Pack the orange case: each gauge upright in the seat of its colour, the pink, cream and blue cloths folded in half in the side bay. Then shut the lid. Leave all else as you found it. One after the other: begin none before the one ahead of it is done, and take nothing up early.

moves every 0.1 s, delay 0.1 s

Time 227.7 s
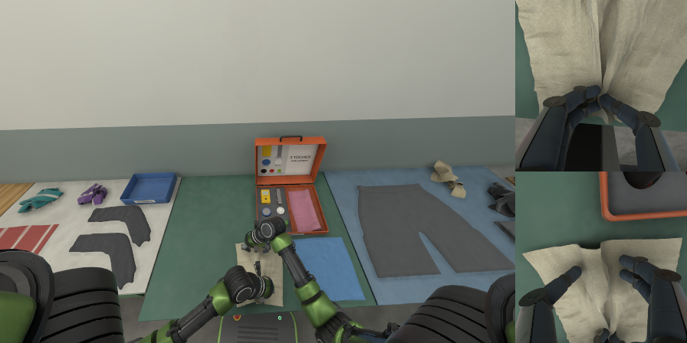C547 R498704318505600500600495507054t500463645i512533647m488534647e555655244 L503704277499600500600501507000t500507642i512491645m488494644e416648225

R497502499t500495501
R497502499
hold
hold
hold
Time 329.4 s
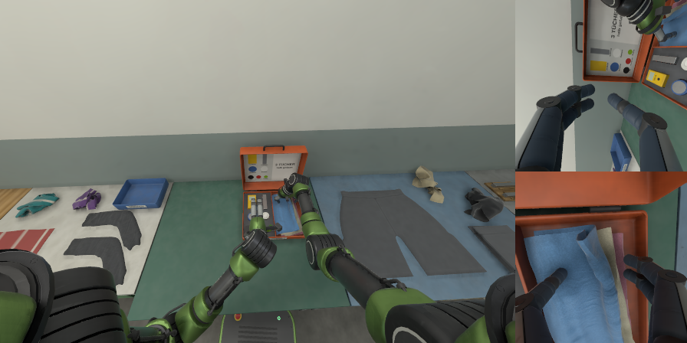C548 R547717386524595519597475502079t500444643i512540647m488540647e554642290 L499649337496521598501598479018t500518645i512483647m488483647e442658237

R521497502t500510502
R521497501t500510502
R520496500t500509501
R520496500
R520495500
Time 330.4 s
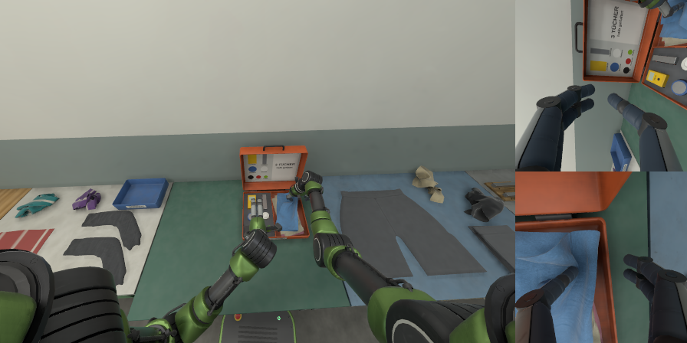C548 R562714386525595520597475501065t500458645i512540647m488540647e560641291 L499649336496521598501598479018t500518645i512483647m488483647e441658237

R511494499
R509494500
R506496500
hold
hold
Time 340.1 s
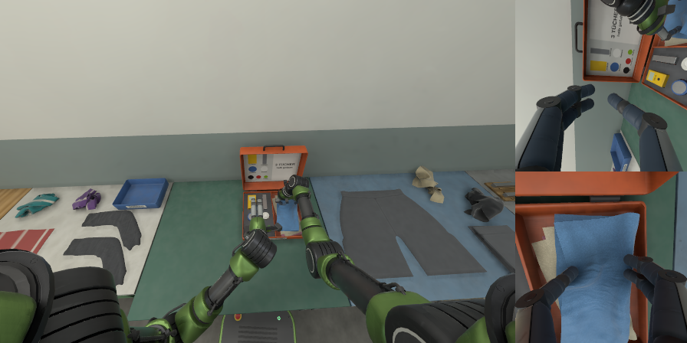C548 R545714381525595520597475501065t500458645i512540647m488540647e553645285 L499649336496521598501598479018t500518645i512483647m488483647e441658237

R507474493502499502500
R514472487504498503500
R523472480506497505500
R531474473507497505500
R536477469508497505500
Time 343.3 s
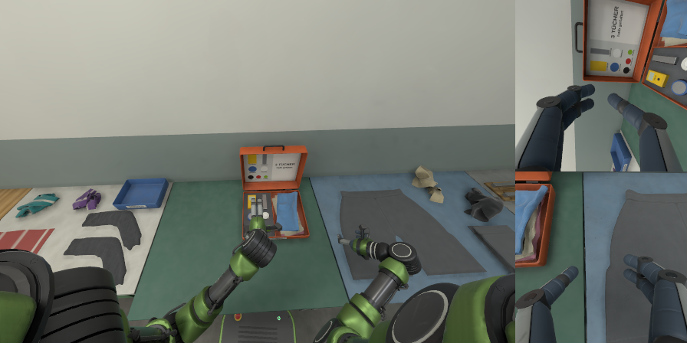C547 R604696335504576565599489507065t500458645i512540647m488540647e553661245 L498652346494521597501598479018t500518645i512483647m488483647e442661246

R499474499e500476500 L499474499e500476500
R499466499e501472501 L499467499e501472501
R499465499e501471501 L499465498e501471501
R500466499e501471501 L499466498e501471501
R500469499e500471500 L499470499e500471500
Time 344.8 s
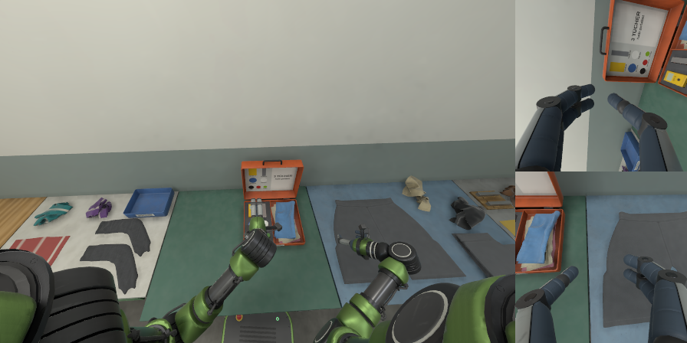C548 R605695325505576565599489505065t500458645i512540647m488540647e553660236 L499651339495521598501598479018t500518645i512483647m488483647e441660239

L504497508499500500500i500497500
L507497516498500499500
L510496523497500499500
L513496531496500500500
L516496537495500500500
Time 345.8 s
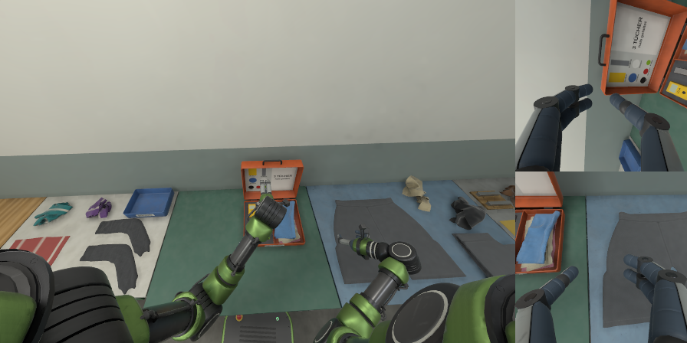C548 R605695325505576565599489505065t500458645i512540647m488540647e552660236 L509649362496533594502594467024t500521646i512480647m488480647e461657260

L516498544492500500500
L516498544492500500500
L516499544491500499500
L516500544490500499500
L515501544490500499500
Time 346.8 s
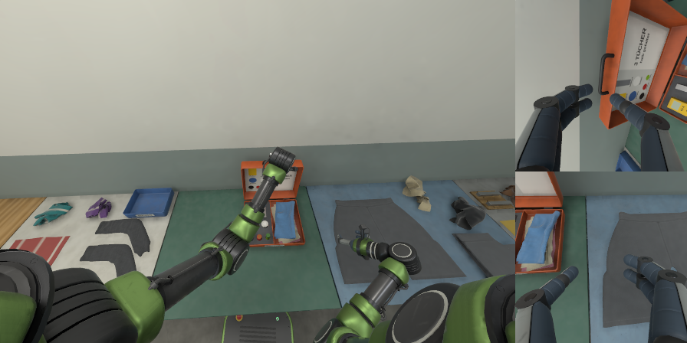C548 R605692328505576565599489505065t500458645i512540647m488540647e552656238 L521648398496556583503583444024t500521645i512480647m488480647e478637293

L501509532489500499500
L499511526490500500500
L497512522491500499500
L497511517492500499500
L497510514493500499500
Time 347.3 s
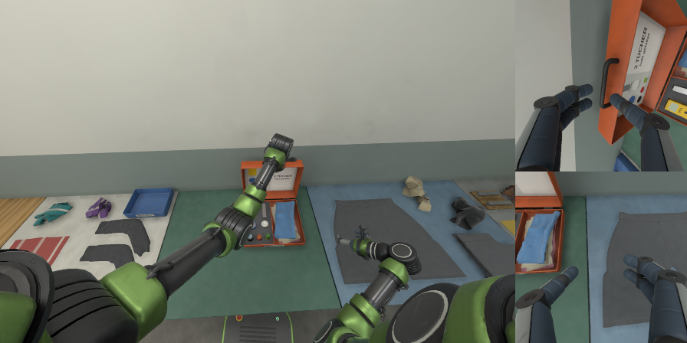C548 R605692327505576565599489505065t500458645i512540647m488540647e552656238 L521653410496567574504574433024t500521645i512480647m488480647e481624306

L497507510495500500500
L497505507496500500500
hold
L498501501
hold
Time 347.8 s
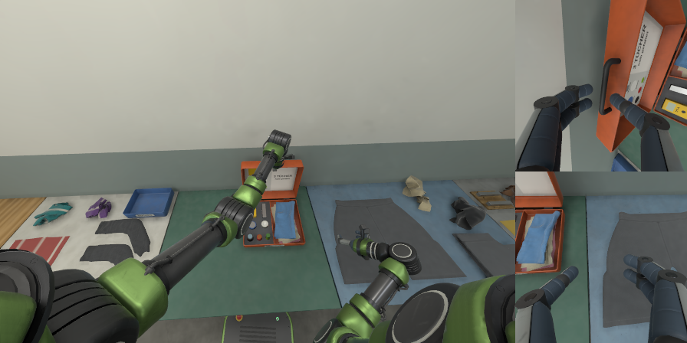C548 R605692327505576565599489505065t500458645i512540647m488540647e552656238 L521656414496572570504570429024t500521645i512480647m488480647e482618312

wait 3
L498500500
L498501501
L498503502
L498504503499501500500
L498504504
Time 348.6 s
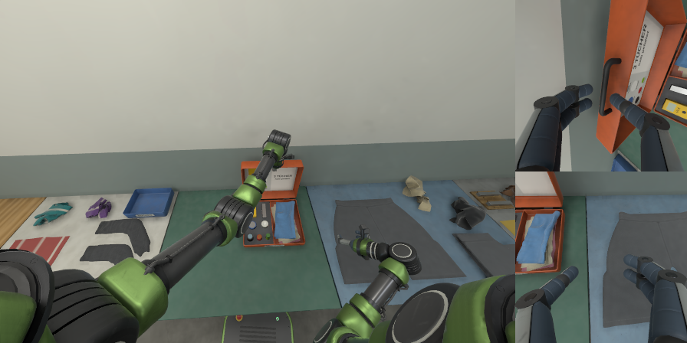C548 R605692327505576565599489505065t500458645i512540647m488540647e552656238 L520656415496572570504570428024t500521645i512480647m488480647e482617313

L498504504
L498504504
L498505504
L498505504
L498505504
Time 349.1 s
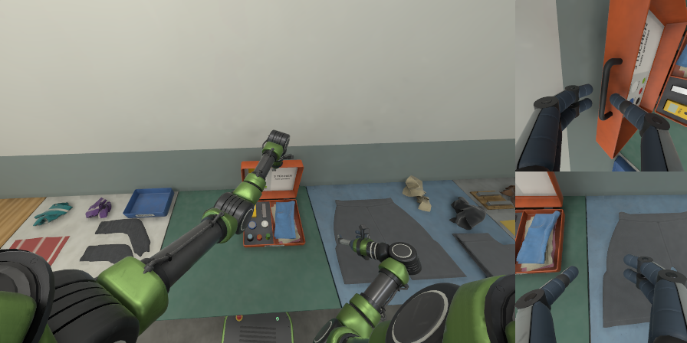C548 R605692327505576565599489505065t500458645i512540647m488540647e552656238 L520659417497572569503569428024t500521645i512480647m488480647e482615314

L498505503499500500500
L498504503
L499504503
L499503503
L499503502
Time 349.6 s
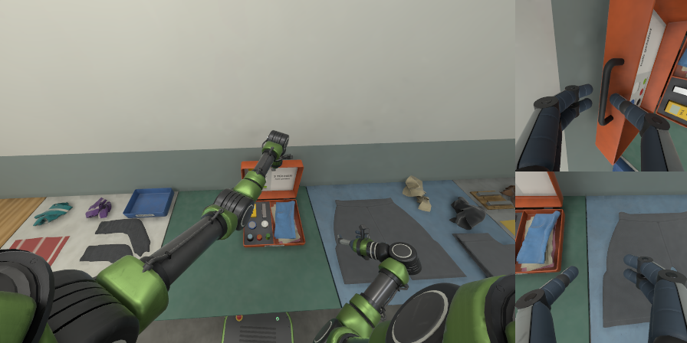C548 R605692327505576565599489505065t500458645i512540647m488540647e552656238 L520661419497573568503568427024t500521645i512480647m488480647e482612316

hold
hold
hold
L498499499
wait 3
Lt500495500i500505500m500505500
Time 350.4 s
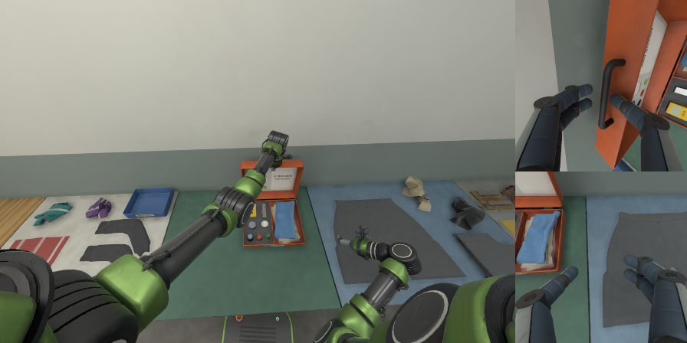C548 R605692327505576565599489505065t500458645i512540647m488540647e552656238 L520662420497573568503568427024t500521645i512480647m488480647e482611317

L499499498
Lt500495500i500505500m500505500
L499500498t500495500i500506500m500505500
Lt500495500i500506500m500505500
Lt500495500i500506500m500505500
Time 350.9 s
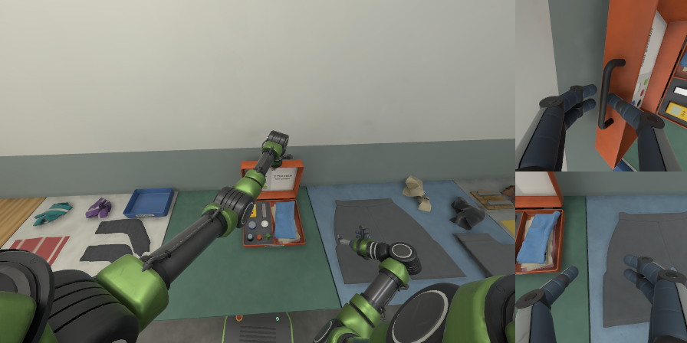C548 R605692327505576565599489505065t500458645i512540647m488540647e552656238 L520662420497573568503568427009t500514646i512487647m488487647e482611317

Lt500495500i500506500m500505500
Lt500501500i500506500m500505500
Lt500501500i500505500m500506500
Lt500497499i500501499m500501499
Lt500492497i500502498m500502498
Lt500492497i500502498m500502498
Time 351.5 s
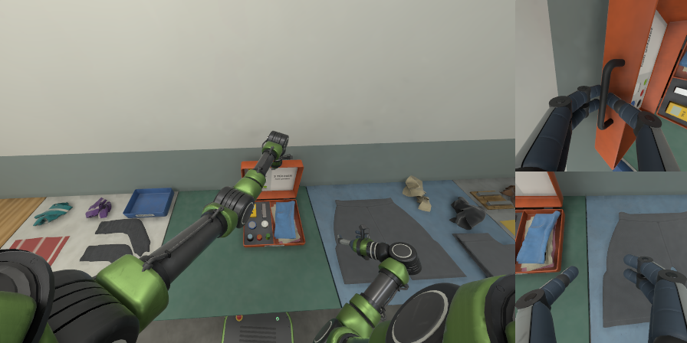C548 R605692327505576565599489505065t500458645i512540647m488540647e552656238 L520662420497573568503568427001t500513646i512495647m488494647e482611317

L499499498
Li500502499
hold
hold
L499499497
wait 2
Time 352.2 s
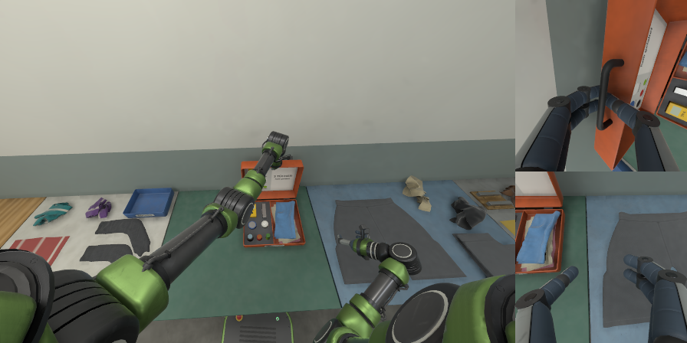C548 R605692327505576565599489505065t500458645i512540647m488540647e552656238 L520663419497573568503568427000t500510645i512495646m488494645e482611317

L499499497
hold
hold
Lt500496499i500503499
hold
Lm500502499
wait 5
Lt500494497i500505498m500505498
L499498496t500493497i500506498
L499498495
L499498493
L499497492501500499500m500505498
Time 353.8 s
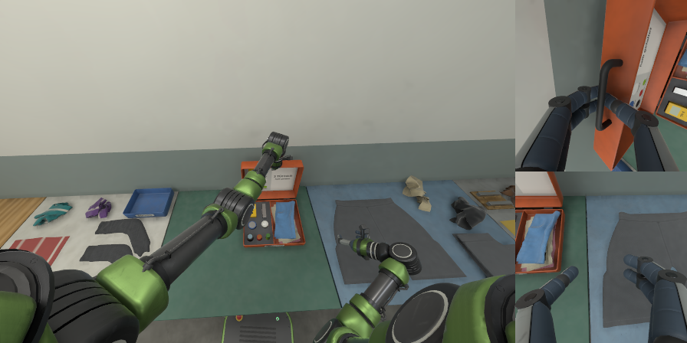C548 R605692327505576565599489505065t500458645i512540647m488540647e552656238 L520663419497573568503568427000t500508645i512496646m488495645e482612316

L499497491
L499497491502500500500
L499497490
L499497490502500500500
L499497490
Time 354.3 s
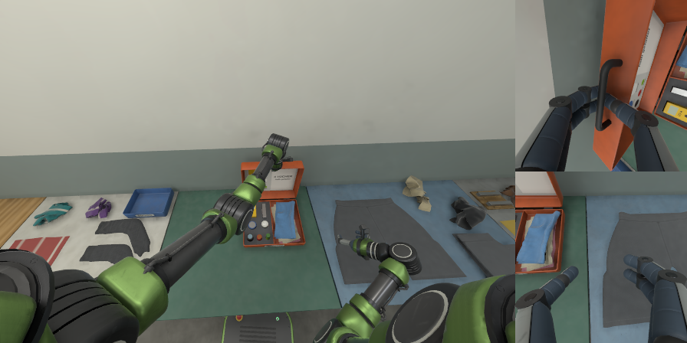C548 R605692327505576565599489505065t500458645i512540647m488540647e552656238 L520663416497572569503569428000t500508645i512496646m488495645e481616313

L499498490502500500500
L499498490
L499498490502500500500
L499498490
L499498490
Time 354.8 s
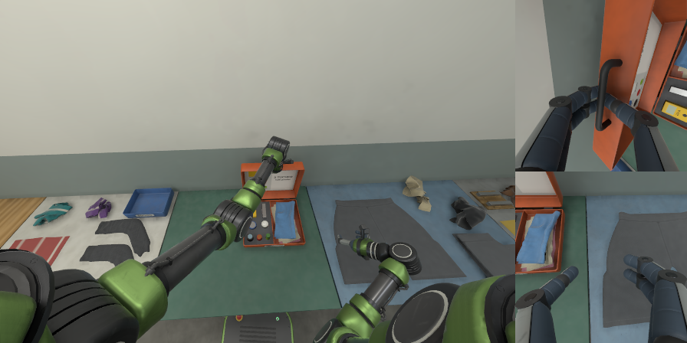C548 R605692327505576565599489505065t500458645i512540647m488540647e552656238 L520663413497570571503571430000t500508645i512496646m488495645e481621309

L499498490502499500500
L499498489
L499498489502500500500
L499498490
L499498490502500500500
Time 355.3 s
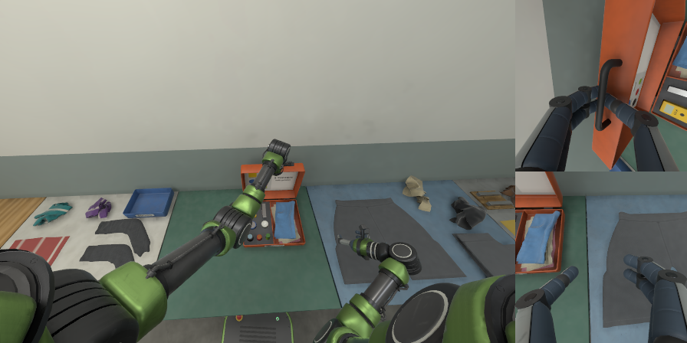C548 R605692327505576565599489505065t500458645i512540647m488540647e552656238 L520662410497569572504572431000t500508645i512496646m488495645e480624307

L499498490
L499498490502500500500
L499498490i500506497
L499498490502500500500
L499498490
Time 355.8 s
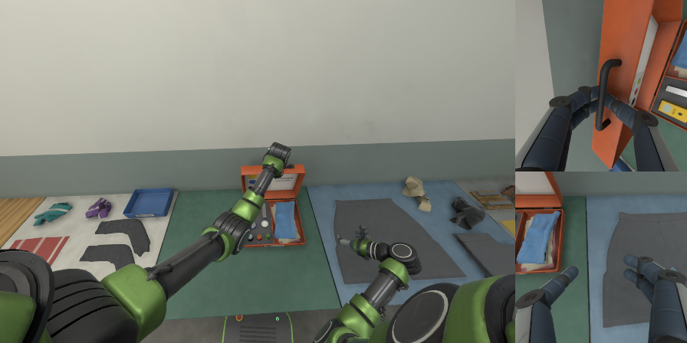C548 R605692327505576565599489505065t500458645i512540647m488540647e552656238 L521662407497568574503574433000t500508645i512496646m488496645e479628303

L499499490502500500500
L499499489502500500500
L499499490
hold
hold
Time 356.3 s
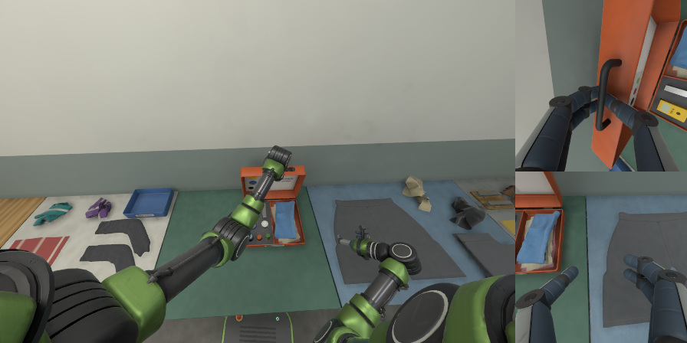C548 R605692327505576565599489505065t500458645i512540647m488540647e552656238 L521663403497566575503575434000t500508645i512497645m488496645e479631300

hold
L499498498
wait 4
L499497498
hold
hold
L499497495501500500500
L499498492502500500500
R499499498 L499498488503500500500
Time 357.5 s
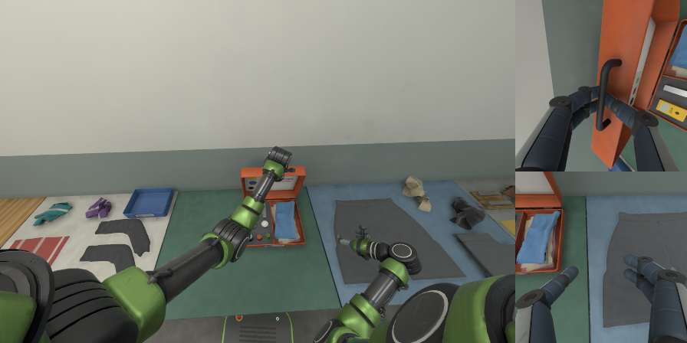C548 R605692327505576565599489505065t500458645i512540647m488540647e552656238 L521663403497565576503576435000t500508645i512497645m488496645e478632299

L500499484504500500500
L500499480505500500500
L500500477505500500500
L500501475505500500500
L500502475504500500500
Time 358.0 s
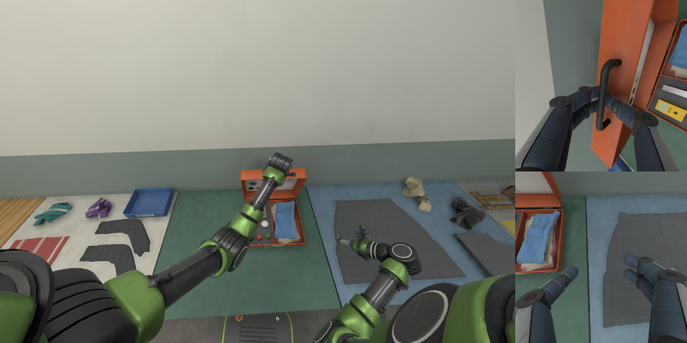C548 R605692327505576565599489505065t500458645i512540647m488540647e552656238 L521663398497562579503579438000t500508645i512497645m488496645e477636294

L500502475504500500500
L500503475
L500503475503500500500
L500504475503500500500
L500505475
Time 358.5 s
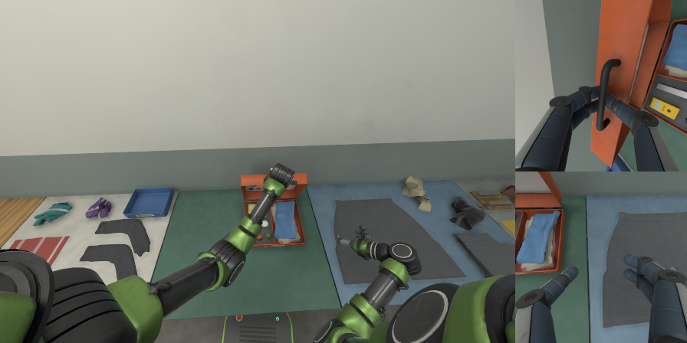C548 R605692327505576565599489505065t500458645i512540647m488540647e552656238 L521665388497557582503582443000t500508645i512497645m488496645e474643284

L500505475503500500500
L500506475503500500500
L500506475503500500500
L501507475
L500507476502500500500
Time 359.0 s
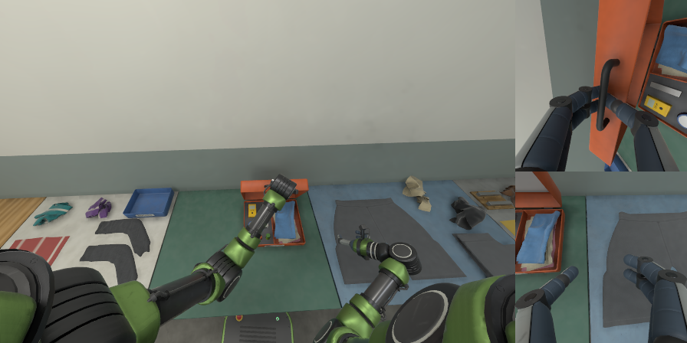C548 R605692327505576565599489505065t500458645i512540647m488540647e553656238 L522668379496554584503584446000t500508645i512497645m488496645e471647276

L500508476502500500500
L500508476503500500500
L500509476
L501509476502500500500
L501510477
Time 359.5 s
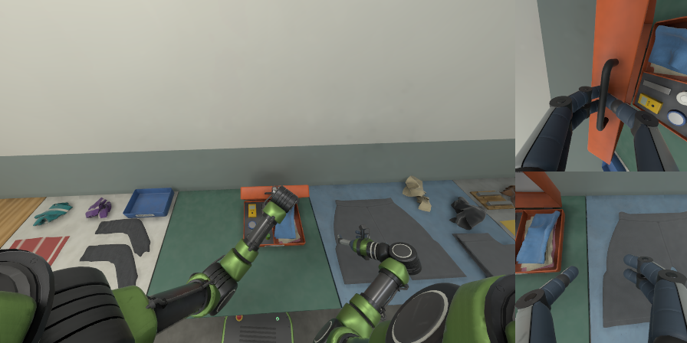C548 R605692327505576565599489505065t500458645i512540647m488540647e553656238 L522672371496552586503586448000t500508645i512497645m488497645e468651269

L500510477502500500500i500504498
L500511477
L500511477502500500500
L501511478
L501512478502500500500
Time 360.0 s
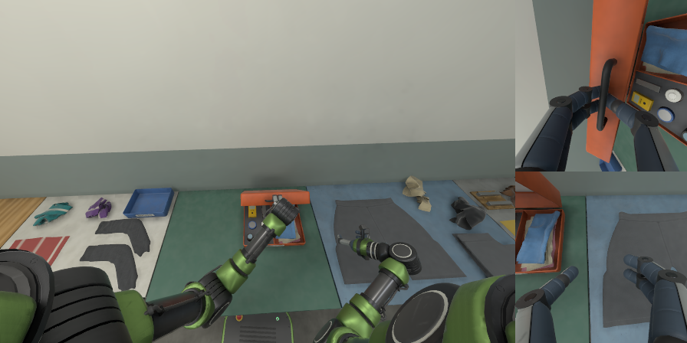C548 R605692327505576565599489505065t500458645i512540647m488540647e553656238 L523676364496550587503587450000t500509645i512497645m488497645e465652264

L500512478
L500513478
L500513479501500500500
L501514479502500500500
L500514479
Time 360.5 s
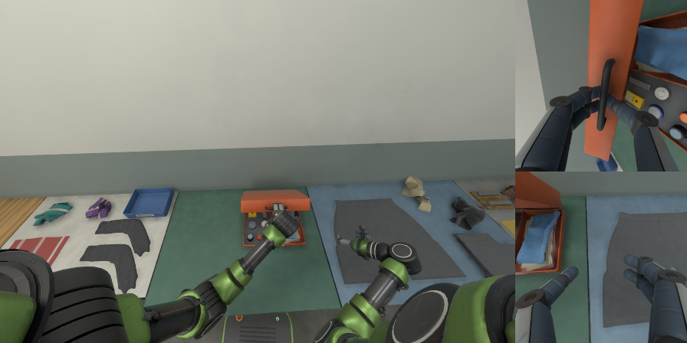C548 R605692327505576565599489505065t500458645i512540647m488540647e553656238 L523682356496548588503588452000t500509645i512497645m488497645e461654258

L501515479502500500500m500502499
L500515480i500503499
L501515480501500500500
L500516480501500500500
L500516481502500500500
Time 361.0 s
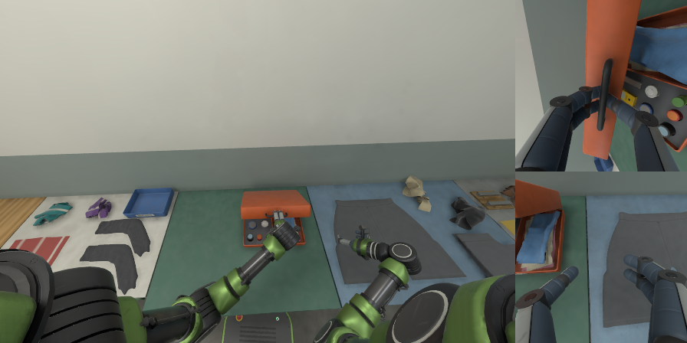C548 R605692327505576565599489505065t500458645i512540647m488540647e553656238 L523688350496546589503589454000t500509645i512497645m488497645e458655254

L500517481
L500517482502500500500
L500517481
L501518482501500500500
L500516483501500500500
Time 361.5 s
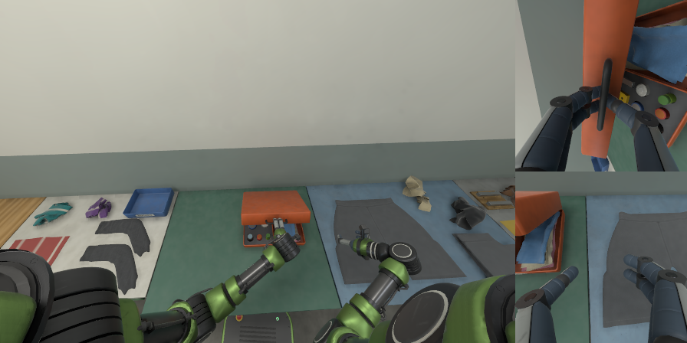C548 R605692327505576565599489505065t500458645i512540647m488540647e553656238 L524696344496544590502590457000t500509645i512498645m488497645e455656251

L500515485502500500500
L500513486
L500511488
L500508490
L500506491
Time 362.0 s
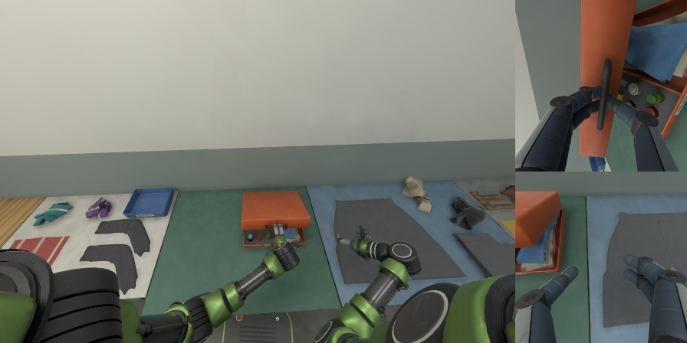C548 R605692327505576565599489505065t500458645i512540647m488540647e553656238 L524701340495542591503591458000t500509645i512498645m488497645e454656250

hold
hold
hold
hold
L500500495501500500500
L500502494
